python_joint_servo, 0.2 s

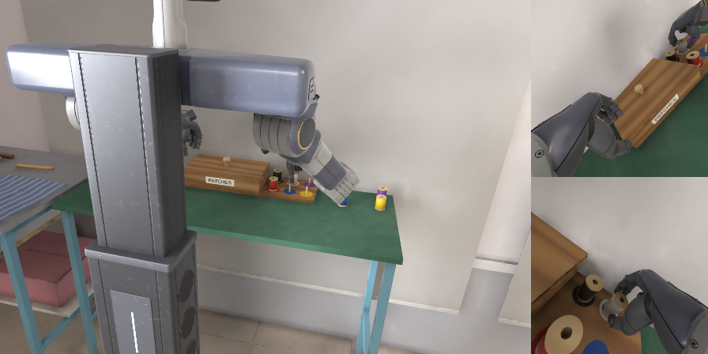R joints 23 52 -69 58 12 -42 46, 710 -139 47, 27 0 -96, 96 1 27, 38, tips 15 20 124, 24 73 125, 6 73 125, -10 40 64, -22 39 58. L joints 6 31 1 99 13 -89 -17, 562 213 163, 11 0 -99, -97 24 -10, 45, tips 15 -16 125, 20 -77 125, 4 -76 125, -12 -77 121, -27 -79 109. Torso joints 597. Base. Camera -645 -347 631, 89 21 -40, 24 -97 4
right.servo_j([0.395, 0.913, -1.197, 1.007, 0.216, -0.728, 0.805])
right.gripper.move(0.038)
right.move_thumb(0.015, 0.020, 0.124)
right.move_index(0.024, 0.073, 0.125)
right.move_middle(0.006, 0.073, 0.125)
right.move_ring(-0.010, 0.040, 0.064)
right.move_little(-0.022, 0.039, 0.058)
left.servo_j([0.113, 0.539, 0.018, 1.732, 0.225, -1.551, -0.303])
left.gripper.move(0.045)
left.move_thumb(0.015, -0.016, 0.125)
left.move_index(0.020, -0.077, 0.125)
left.move_middle(0.004, -0.076, 0.125)
left.move_ring(-0.012, -0.077, 0.121)
left.move_little(-0.027, -0.079, 0.109)
torso.move(0.597)
base.move(0.000, 0.000, 0.000)

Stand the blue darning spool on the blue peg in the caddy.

right.servo_j([0.401, 0.922, -1.192, 1.026, 0.228, -0.749, 0.794])
right.move_middle(0.006, 0.074, 0.125)
right.move_ring(-0.010, 0.041, 0.064)
right.move_little(-0.021, 0.039, 0.058)
left.move_index(0.020, -0.078, 0.125)
left.move_little(-0.028, -0.079, 0.109)
